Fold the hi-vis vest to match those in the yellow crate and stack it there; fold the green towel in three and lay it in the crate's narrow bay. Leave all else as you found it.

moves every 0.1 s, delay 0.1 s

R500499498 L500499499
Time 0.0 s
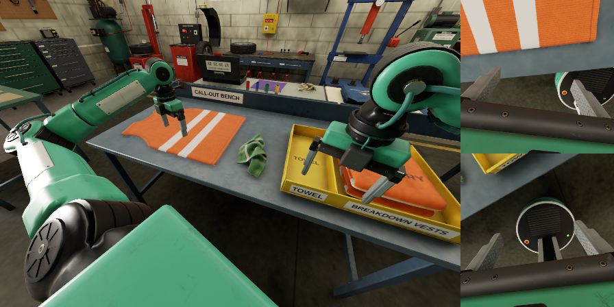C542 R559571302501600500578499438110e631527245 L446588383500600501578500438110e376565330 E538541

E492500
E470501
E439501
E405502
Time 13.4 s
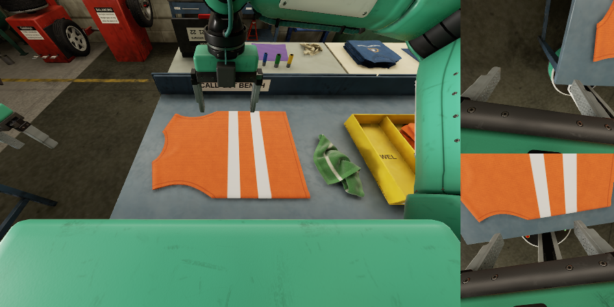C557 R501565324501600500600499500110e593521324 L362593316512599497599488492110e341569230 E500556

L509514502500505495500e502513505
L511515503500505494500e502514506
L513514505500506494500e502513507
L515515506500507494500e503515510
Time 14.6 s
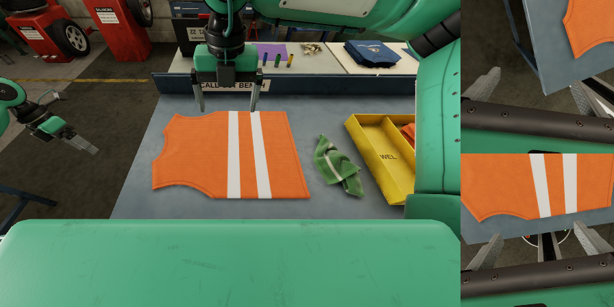C557 R501565324501600500600499500110e593521324 L381611326533594489585466461110e345587245 E500556

L529505515502512497500e507505527
L529502515502513497500e507503528
L530501514502513498500e507502528
L530500514502513499500e508500530
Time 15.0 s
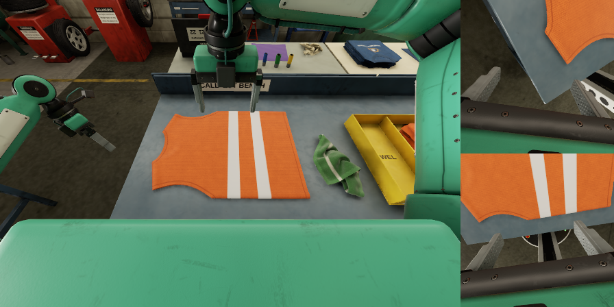C557 R501566324501600500600499500110e592521324 L393614333535592485575463445110e348590256 E500556

L529498514502513499500e508498529
L528497513502513500500e509495531
L527495512502513501500e508492529
L525494511502512501500e508490528
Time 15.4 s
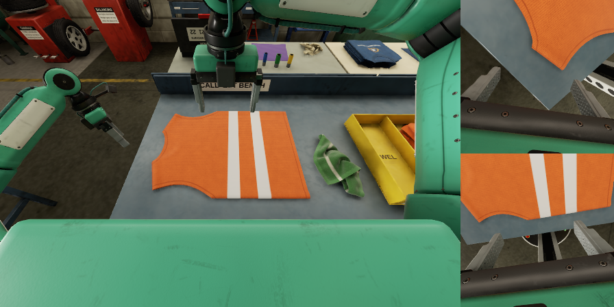C557 R501565323501600500600499500110e592521324 L405614339533592480562463431110e351589268 E500556

L524494511502512501500e509489528
L522494511502512502500e509487527
L520493512502511503500e510485527
L518493514503510504500e510484526
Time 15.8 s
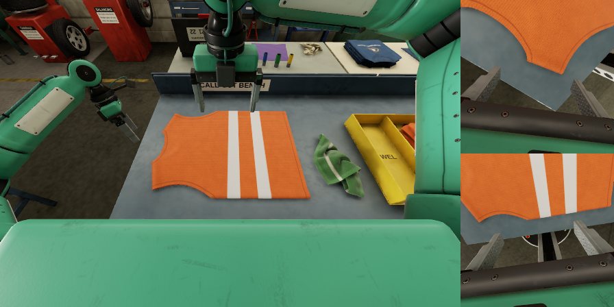C557 R501565323501600500600499500110e592521324 L414612344527594477550466420110e354583279 E500556

L516494516503509504500e510483525
L515495519503507503500e511481525
L513495523504506503500e512482524
L511496527505505503500e513483523
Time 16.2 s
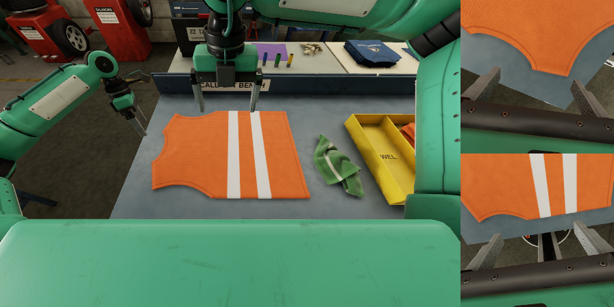C557 R501565323501600500600499500110e592521324 L421610351519596477540472413110e358576289 E500556

L509496529505504503500e514482523
L508496530506503504500e515481523
L506495530506502504500e515482521
L504494531506501504500e514482518
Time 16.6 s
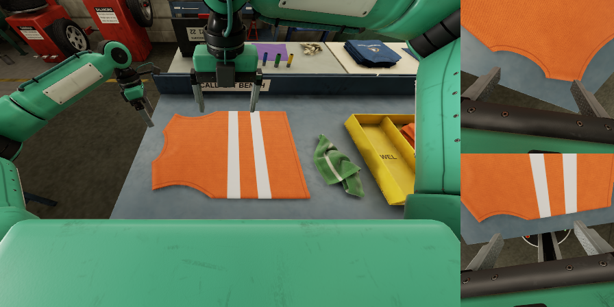C557 R500565323501600500600499500110e592521324 L425609363513598483536479409110e364568298 E500556

L502494529506501504500e514482517
L501494527506501504500e514483516
L500493524506501504500e512484513
L499492521506501504500e511485512
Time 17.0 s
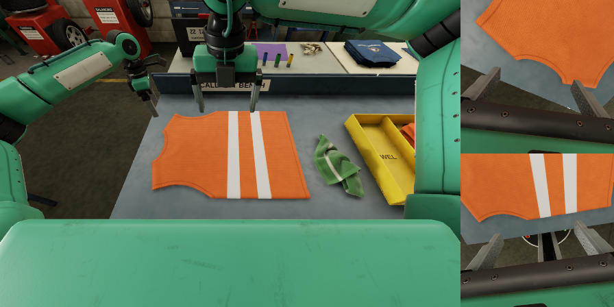C557 R500565323501600500600499500110e592521324 L425607376507599491535489407110e369561305 E500556

L498493518505501504500e509489508
L498493515504500503500e509490508
L499494512503500502500e507494506
L500495508503500502500e505495504
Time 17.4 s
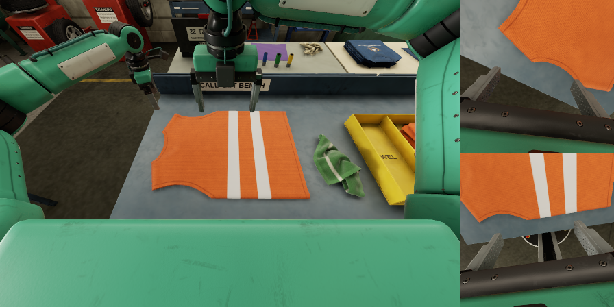C557 R500565323501600500600499500110e592521324 L424605384502600497534497406110e372555308 E500556

L500496505
hold
hold
hold
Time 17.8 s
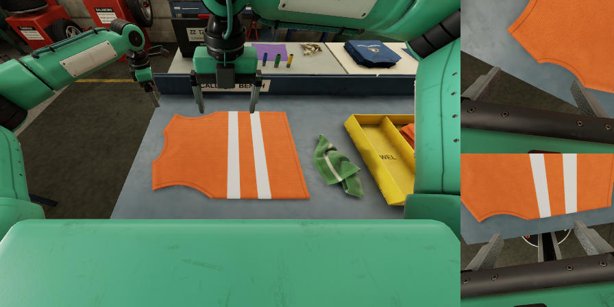C557 R500566323501600500600499500110e592521324 L424604387500600500534500406110e373554309 E500556

hold
hold
L502498498
L502497497
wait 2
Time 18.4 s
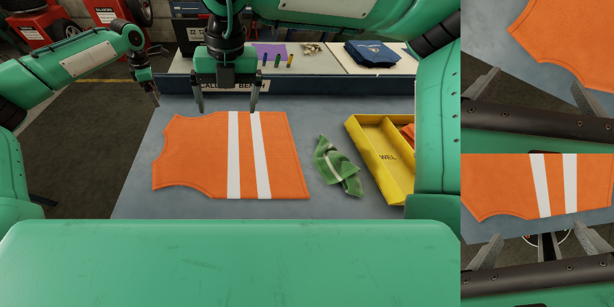C557 R500566323501600500600499500110e592521324 L424604387500600500534500406110e373554309 E500556

L501499499
R502499500500501500460 L501499500500500500460
R507500505500503500460 L502500501500501500460
R514502512500505500460 L502501502500501500460
R521505520500509500465 L502501503500502501472
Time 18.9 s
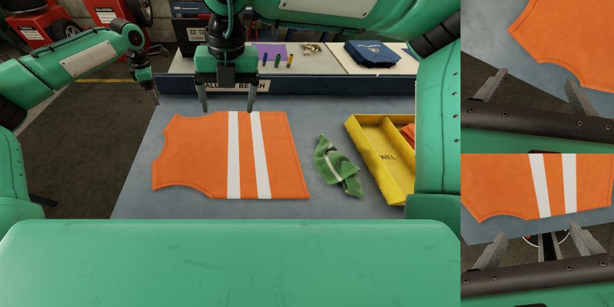C557 R501566324501600500600499498085e593521324 L424604387500600500534500406079e374554309 E500556

R526507526500512500500 L503502504500502501500
R530508531500514500500 L503504505500503500500
R532510533500515500500 L503505506500503500500
R532512533501515500500 L503505507501503500500
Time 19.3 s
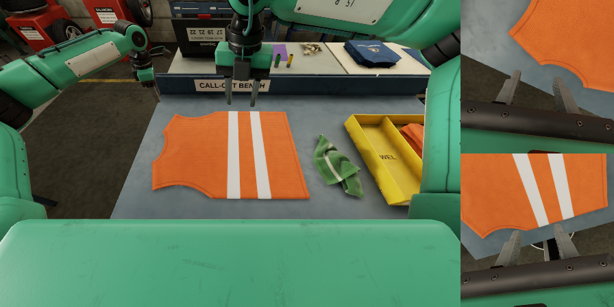C557 R511569335501600500598499482050e602525322 L425606389500600500531500405051e375554311 E500556

R531513532501515500500 L503506506501503500500
R530515532501516500500 L502507505500503500500
R529516532500516500500e516510494 L502507506500503500500
R529517532500516500500 L503508506500503500500
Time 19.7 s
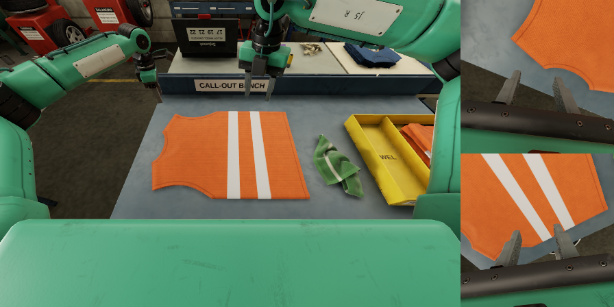C557 R524575349501600500592500460050e611531319 L425609392500600500527500404051e377556313 E500556

R528518531501515500500 L502508506500503500500
R528519530501515500500 L502508506500503500500
R526519529500515500500 L502508506500503500500
R525520529500516500500 L503509505501503501500
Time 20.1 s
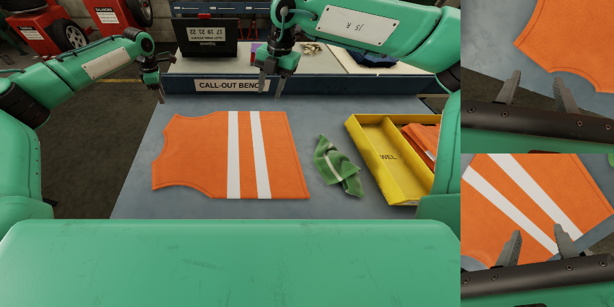C557 R536582363500600500580500440050e616535317 L426612396500600500522500403051e380557315 E500556

R525521529501516500500 L502510505501503501500
R525522529501516500500 L502510505500503500500
R524523528500515500500 L502510505500503500500
R522523528500515500500 L503510505500503500500e509502505
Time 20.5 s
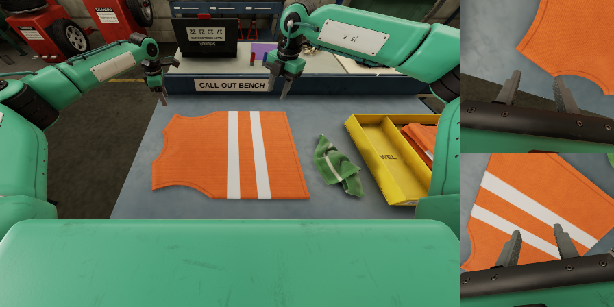C557 R547592375500600500564500423050e619540317 L427617398500600500518500402051e383559316 E500556

R522523528501516500500 L502511505500503500500
R521523527501515500500 L502510506500503500500
R521526526501514500500 L502512505500504500500
R519528526501513500500 L502512505501504500500
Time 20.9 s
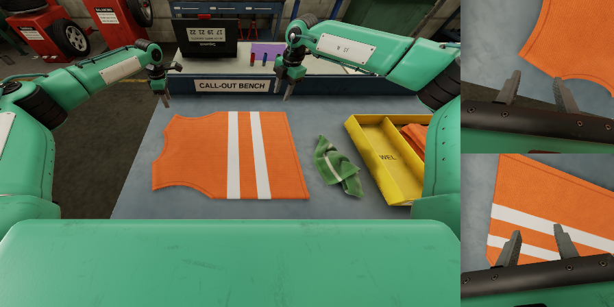C557 R556602387500600500546500411050e618546318 L428622401500600500513500401051e385561318 E500556

R519530525500513500500 L502513505501504500500
R517532524500513500500 L502514505500504500500
R517534523501513500500 L502516505500504500500
R517536523501513500500 L502516504500503500500
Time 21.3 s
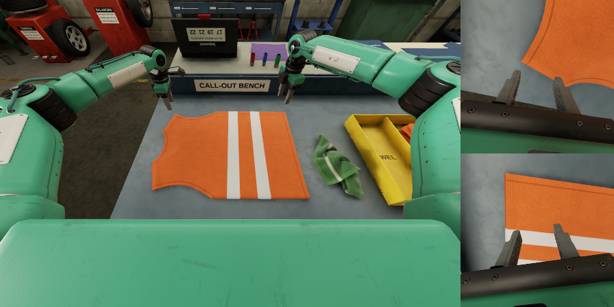C557 R564615399500600499528499404050e614552321 L429628404500600500507500400051e388564320 E500556

R516537522501513500500 L502516504500503500500
R514535521501513500500 L502515504500504500500
R512531518501511500500 L501514503
R509524513500508500500 L501510502501502500500
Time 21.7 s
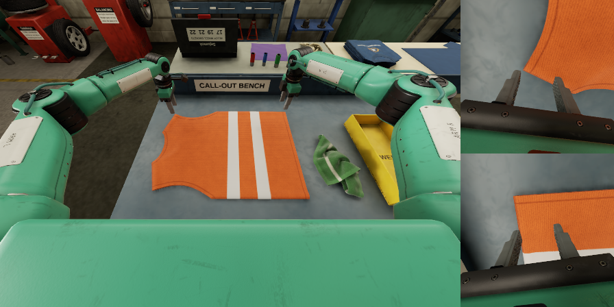C557 R571631408499600500509500400050e608561324 L430636406500600500502500400051e392568321 E500556

R506517508500505500500 L501507501501502500500
R502507503501503499500
L500500499
hold
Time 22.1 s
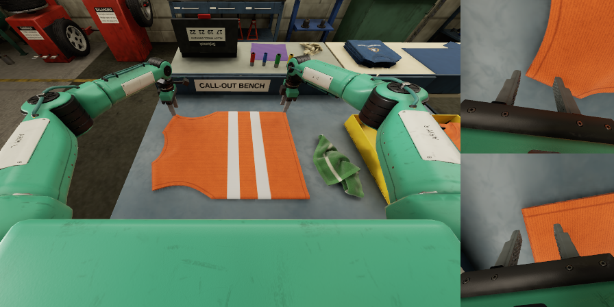C557 R574639413500600500500500400050e603566325 L430639407500600500500500400051e393570322 E500556

hold
R500499499
hold
L500499499
L499499499
hold
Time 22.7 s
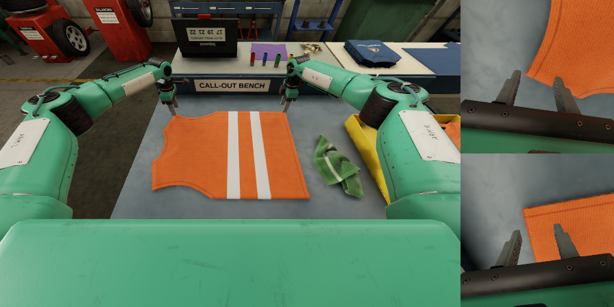C557 R574639413500600500500500400050e603566326 L430639407500600500500500400051e393570322 E500556

hold
hold
R501501498500500501494 L500501498500500500493
R501504498 L499504496
R502508497 L499507495
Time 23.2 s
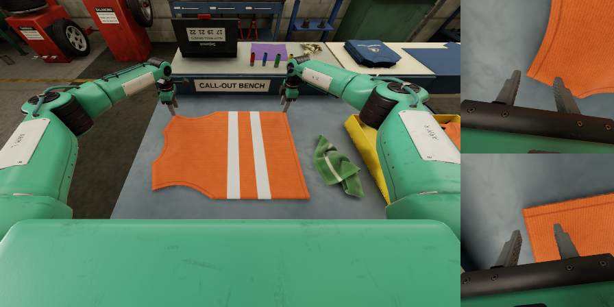C557 R574639413500600500500500400049e603566325 L430640407500600500500500400050e393570322 E500556

R502509497 L498509494
R503510497 L498510494
R503510497 L498510493e500505500
R502509497e494504502 L499509494e501503502
